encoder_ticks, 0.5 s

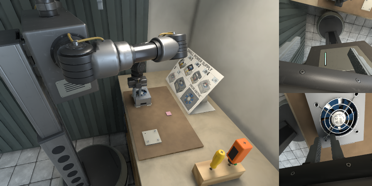R joints 88 4 -113 111 -69 -10 -56, 396 -51 94, 0 0 -100, 94 -34 0, 22. L joints 169 14 -106 115 -46 69 -170, 270 59 592, 0 0 -100, -35 -94 0, 110. Torso joints 827. Base. Camera 1 -700 703, 42 66 -62, 85 -53 1
3046,2099,767,3306,1259,1937,1416,22,3965,2205,847,3358,1527,2837,113,110,827,0,0,2048

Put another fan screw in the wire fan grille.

3073,2207,767,3426,1247,1921,1420,22,3965,2203,847,3357,1527,2837,113,110,827,0,0,2048
